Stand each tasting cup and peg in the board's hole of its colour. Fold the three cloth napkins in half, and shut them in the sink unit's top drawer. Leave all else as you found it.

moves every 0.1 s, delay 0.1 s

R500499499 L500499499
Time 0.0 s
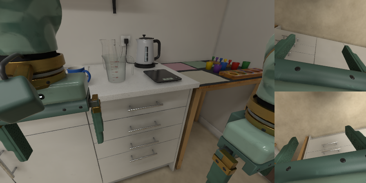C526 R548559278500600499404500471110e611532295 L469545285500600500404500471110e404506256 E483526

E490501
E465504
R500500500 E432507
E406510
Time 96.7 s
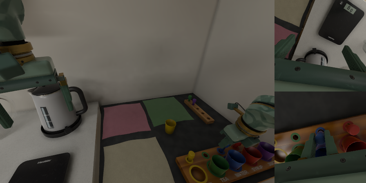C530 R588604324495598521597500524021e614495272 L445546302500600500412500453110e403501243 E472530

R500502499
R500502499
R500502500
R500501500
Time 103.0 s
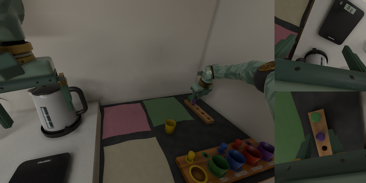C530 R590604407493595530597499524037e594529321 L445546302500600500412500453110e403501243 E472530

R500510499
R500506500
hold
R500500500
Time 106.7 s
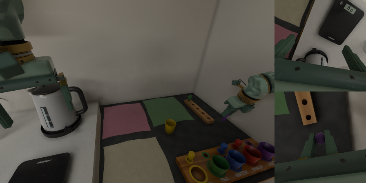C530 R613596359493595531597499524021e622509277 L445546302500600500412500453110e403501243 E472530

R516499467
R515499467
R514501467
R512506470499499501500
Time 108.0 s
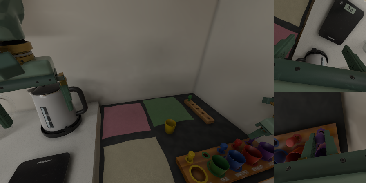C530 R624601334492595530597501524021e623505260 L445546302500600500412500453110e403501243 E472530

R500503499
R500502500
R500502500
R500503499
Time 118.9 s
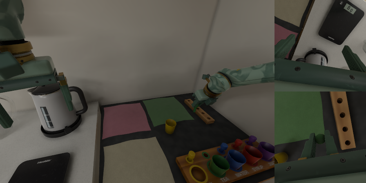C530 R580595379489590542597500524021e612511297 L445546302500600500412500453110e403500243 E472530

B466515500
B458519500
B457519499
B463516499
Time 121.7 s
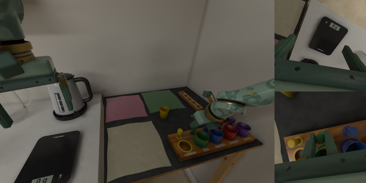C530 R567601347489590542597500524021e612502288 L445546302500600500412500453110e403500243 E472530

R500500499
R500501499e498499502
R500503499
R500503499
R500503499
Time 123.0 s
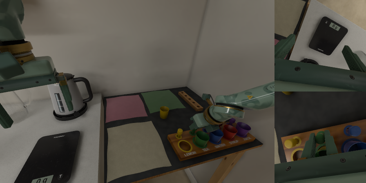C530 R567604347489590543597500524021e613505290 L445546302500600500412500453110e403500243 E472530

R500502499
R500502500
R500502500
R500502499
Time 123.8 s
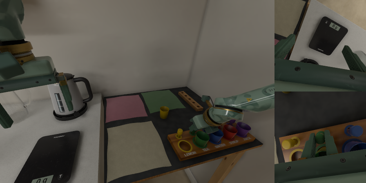C530 R567606347489590543597500524021e614507290 L445546302500600500412500453110e403500243 E472530

R500503499
hold
R500499499
hold
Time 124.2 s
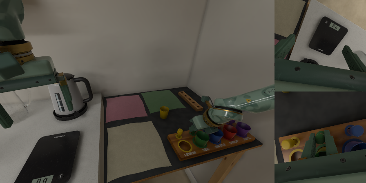C530 R567606347489590543597500524021e614508291 L445546302500600500412500453110e403500243 E472530

hold
hold
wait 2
R500500499500500500513
hold
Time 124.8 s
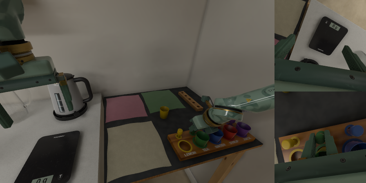C530 R567606347489590542597500524025e614507291 L445546302500600500412500453110e403500243 E472530

hold
hold
hold
hold
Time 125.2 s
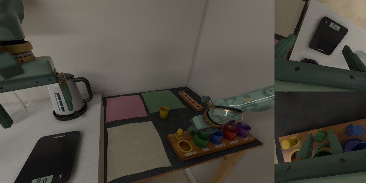C530 R567606347489590542597500524034e614507291 L445546302500600500412500453110e403500243 E472530

hold
R500492500
R500484501500500500503
R498475504
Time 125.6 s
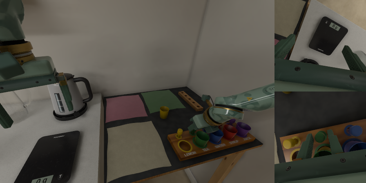C530 R567604347489590542597500524034e614506290 L445546302500600500412500453110e403500243 E472530

R496471507499499500506
R493478509497494498500
R491488512495489495505
R488495515494487495500
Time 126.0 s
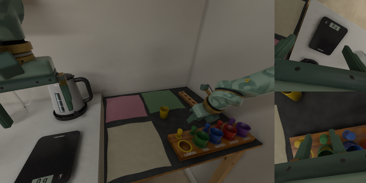C530 R564594351489592537594497533046e605495290 L445546302500600500412500453110e403500243 E472530

R486498517493486495505
R486500517493486495500
R487499517494486495504
R487499517494486495500
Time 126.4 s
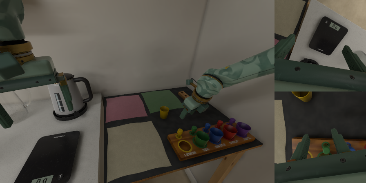C530 R558594358490596526586495550055e602497297 L445546302500600500412500453110e403500243 E472530

R487499517493486495505
R487498517493486496500
R487498517494486496505
R487498517494487495500
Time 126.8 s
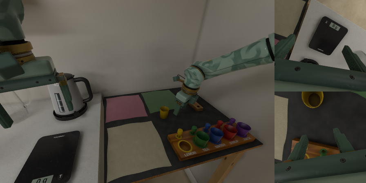C530 R552593365492599514573496568065e596502307 L445546302500600500412500453110e403500243 E472530

R488498517494487495505
R488499516494486495500
R488501516494487495500
R487505518496491497500e477515518
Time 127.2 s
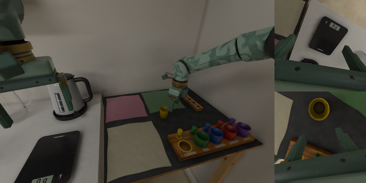C530 R546593373498600502557499582070e584505316 L445546302500600500412500453110e403500243 E472530

R487508519499496499500e483518516
R491508515e488514511
R494506509
R497503504501500500500
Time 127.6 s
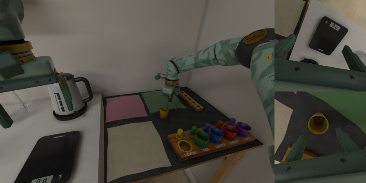C530 R540597380500600499552501586070e575511322 L445546302500600500412500453110e403500243 E472530

hold
hold
hold
R500503500
R500507501500500500497
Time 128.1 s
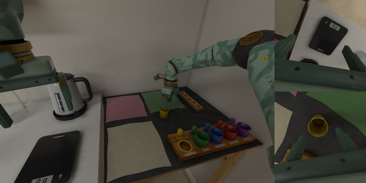C530 R540597380500600500551500586070e574513323 L445546302500600500412500453110e403500243 E472530

R500511501
R499515500
R499515500
R500514500
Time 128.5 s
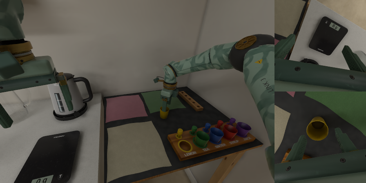C530 R540602381500600500551500586067e573515325 L445546302500600500412500453110e403500243 E472530

R501510500
R501507499
R500503499
hold
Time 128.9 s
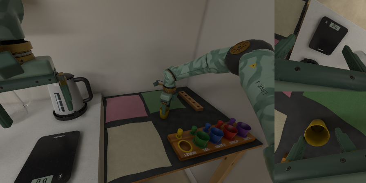C530 R540607381500600500551500586067e573518326 L445546302500600500412500453110e403500243 E472530

hold
R500499500501500500496
hold
R501499499500500500496
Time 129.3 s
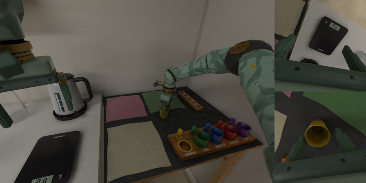C530 R539608381500600500551500586063e573518326 L445546302500600500412500453110e403500243 E472530

hold
R500500500500500500496
hold
R500499499500500500496
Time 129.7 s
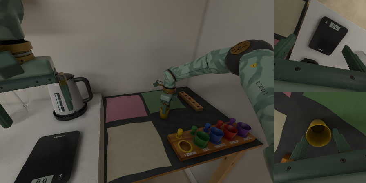C530 R540608381500600500551500586055e573518326 L445546302500600500412500453110e403500243 E472530

R500499499
R500499500500500500496
hold
R500500499
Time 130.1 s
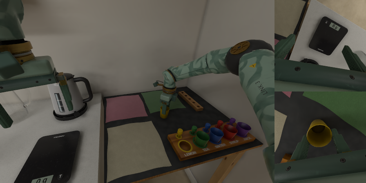C530 R540608381500600500551500586051e573518326 L445546302500600500412500453110e403500243 E472530

hold
hold
R501493498
R501484497
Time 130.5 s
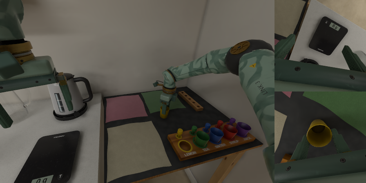C530 R539608381500600500551500586051e573518326 L445546302500600500412500453110e403500243 E472530

R501474495
R501468491e511485491
R503470484e520487488
R505476477499500500500
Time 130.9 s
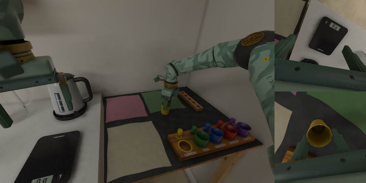C530 R540597379500600501551500586051e576512322 L445546302500600500412500453110e403500243 E472530

R506482471
R507487467
R507489466
R507490465
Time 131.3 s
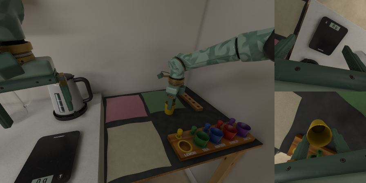C530 R543589367500600501551499586051e586506315 L445546302500600500412500453110e403501243 E472530

R508493464
R508496464499500500500
R507498464
R507499464
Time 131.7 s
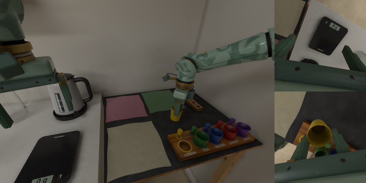C530 R547586352500600501551499586051e596502306 L445546302500600500412500453110e403501243 E472530

R508500464499500500500
R508501464e520503481
R507507467
R506515472
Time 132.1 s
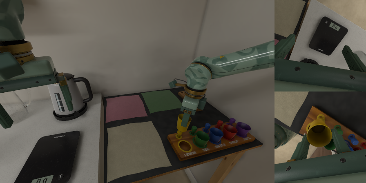C530 R551586336500600501552499586051e605502297 L445546302500600500412500453110e403501243 E472530

R504523483
R502528494
R500523498
R500514499
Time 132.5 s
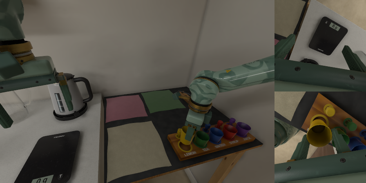C530 R553595329501600500552500586051e608506298 L445546302500600500412500453110e403500243 E472530

R500506499
hold
hold
hold
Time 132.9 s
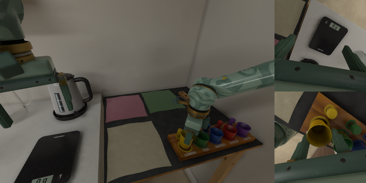C530 R553599328500600500552500586051e608507299 L445546302500600500412500453110e403500243 E472530

hold
R501500499502500501500
R502501499503500501500
R502501498503500501500
R502500499503500500500
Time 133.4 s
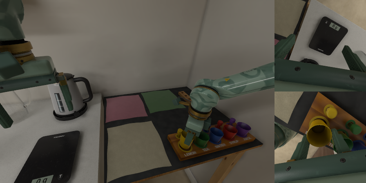C530 R553600328499600503552498586051e609508298 L445546302500600500412500453110e403500243 E472530

R502501499503500500500
R502502499
R501502499501500501500
hold
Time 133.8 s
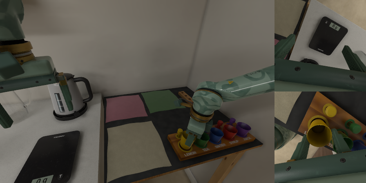C530 R554600328499600506552495585051e610508297 L445546302500600500412500453110e403500243 E472530

R500501499
R500502499
R500502499
R500502500
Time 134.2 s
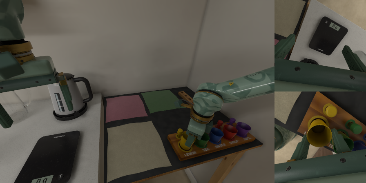C530 R554601328498600507552495585051e611508297 L445546302500600500412500453110e403500243 E472530

R500502500
R500502499
R500502499
hold
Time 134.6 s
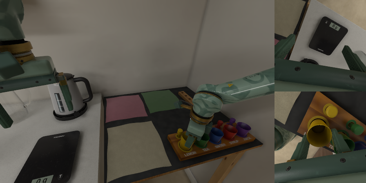C530 R554602328498600507552495585051e611509297 L445546302500600500412500453110e403500243 E472530

R500501500
R500502500
R500502500
R500502499
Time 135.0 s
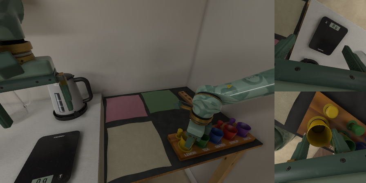C530 R554603328498600507552495586051e610510298 L445546302500600500412500453110e403500243 E472530

hold
R501501499
R501502500
R500502500
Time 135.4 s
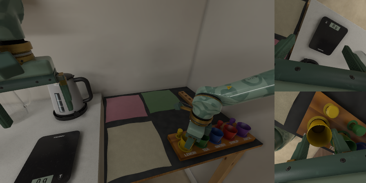C530 R554604328498600507552495585051e611510298 L445546302500600500412500453110e403500243 E472530

R500502500
hold
R500499499
hold
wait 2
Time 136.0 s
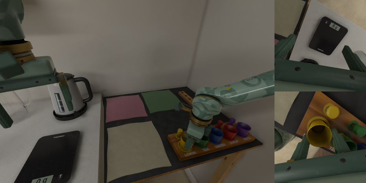C530 R554605328498600507552495585051e611511299 L445546302500600500412500453110e403500243 E472530

hold
hold
R500500500500500500513
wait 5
R500492499
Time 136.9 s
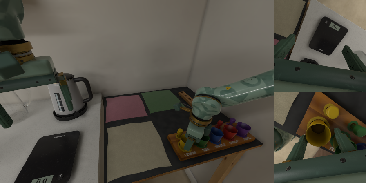C530 R554605328498600507552495585064e610511299 L445546302500600500412500453110e403500243 E472530

R500483500
R499472500
R497465501
R494469503499505500500
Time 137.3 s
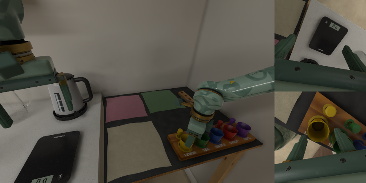C530 R554598328498600507552495585064e611507295 L445546302500600500412500453110e403500243 E472530

R491477506499512500500
R488484508498515500500
R487486509498516500500
R487487509499517500500
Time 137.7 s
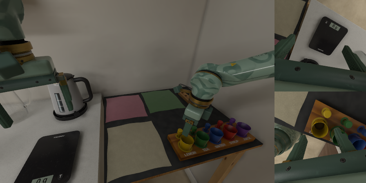C530 R549586331500600505566497575064e606501295 L445546302500600500412500453110e403500243 E472530

R486487509499517501497
R486487509499517501500
R486488509499517501500
R485488509499516501500
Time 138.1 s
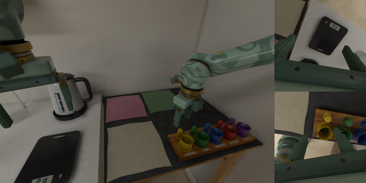C530 R544581334500600503582498558061e601498298 L445546302500600500412500453110e403500243 E472530

R485487509498516501500
R487488509498516500500
R488489508499514500500
R491492505500510501500
